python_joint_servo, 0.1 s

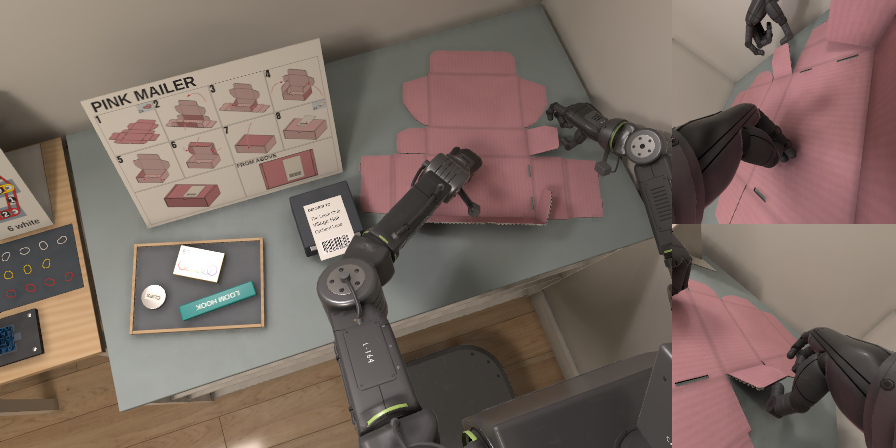R joints 9 29 5 83 62 -49 -32, 560 -338 844, 26 24 -93, 92 23 32, 24, tips 13 15 89, 13 67 91, 5 37 62, -8 34 56, -18 33 50. L joints 57 3 -85 61 59 -39 0, 530 -123 810, 2 -1 -100, -50 87 -2, 0, tips 12 -52 93, 16 -30 100, 5 -31 98, -10 -39 101, -23 -44 92. Torso joints 772. Base. Camera 202 270 1888, 28 -10 -95, -32 -95 0
right.servo_j([0.165, 0.502, 0.090, 1.448, 1.087, -0.861, -0.558])
right.gripper.move(0.024)
right.move_thumb(0.013, 0.015, 0.089)
right.move_index(0.013, 0.067, 0.091)
right.move_middle(0.005, 0.037, 0.062)
right.move_ring(-0.008, 0.034, 0.056)
right.move_little(-0.018, 0.033, 0.050)
left.servo_j([0.988, 0.061, -1.481, 1.067, 1.021, -0.678, -0.003])
left.gripper.move(0.000)
left.move_thumb(0.012, -0.052, 0.093)
left.move_index(0.016, -0.030, 0.100)
left.move_middle(0.005, -0.031, 0.098)
left.move_ring(-0.010, -0.039, 0.101)
left.move_little(-0.023, -0.044, 0.092)
torso.move(0.772)
base.move(0.000, 0.000, 0.000)

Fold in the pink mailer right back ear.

right.servo_j([0.170, 0.489, 0.082, 1.436, 1.079, -0.848, -0.557])
right.gripper.move(0.026)
right.move_thumb(0.022, 0.013, 0.090)
right.move_middle(0.005, 0.037, 0.063)
right.move_little(-0.018, 0.032, 0.050)
left.servo_j([0.968, 0.049, -1.486, 1.025, 1.038, -0.653, -0.035])
left.move_thumb(0.008, -0.032, 0.101)
left.move_index(0.022, -0.045, 0.107)
left.move_middle(0.001, -0.043, 0.103)
left.move_ring(-0.010, -0.042, 0.102)
torso.move(0.770)
